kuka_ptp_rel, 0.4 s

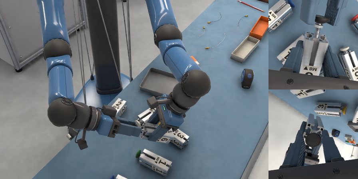R joints -5 68 38 59 -93 -105, 745 33 161, 1 86 -52, -86 -26 -44, 35. L joints -1 71 40 32 -108 102, 745 92 134, 0 -50 -87, -100 0 0, 40. Torso joints 487. Camera 1245 -43 870, -68 11 -73, 16 99 0

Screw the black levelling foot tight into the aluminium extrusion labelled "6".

R: PTP_REL {A1 0.08, A2 -0.85, A3 1.37, A4 0.48, A5 0.29, A6 -51.03}
L: GRIP(29.7)
